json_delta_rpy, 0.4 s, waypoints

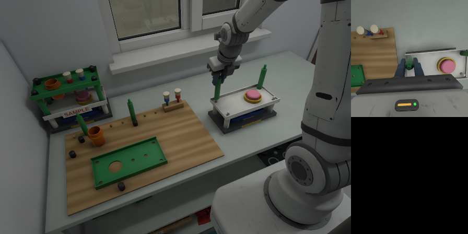R 527 -29 191, 29 -1 -96, -1 -100 0, 21. Base. Camera -70 375 674, 68 -25 -69, -38 -92 -5

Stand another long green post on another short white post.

{"arm": {"position": {"x": 1.6, "y": 0.3, "z": -11.5}, "rotation": {"roll": 0.3, "pitch": -0.1, "yaw": 0.0}, "grip": 0.10}, "base": {"forward": -0.1, "left": 0.0, "turn_left": 0.0}}
